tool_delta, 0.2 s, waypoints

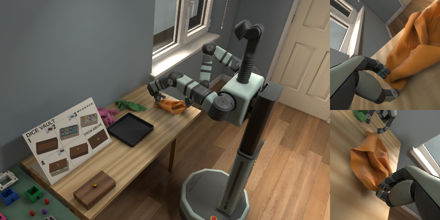R 251 1134 1505, -1 100 -2, -68 1 74, 0, tips 14 36 102, 18 48 105, 3 47 104, -11 44 102. L 33 1135 1531, 0 100 0, -30 0 -96, 34, tips 13 -16 105, 20 -62 105, 5 -63 105, -9 -34 56. Base. Camera 1194, 5 62 79, 100 -8 0

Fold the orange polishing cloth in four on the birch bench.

R501499500500500500500t501510496i499491497m500496498r500499500 L500500500500500500501t500500500r500500499
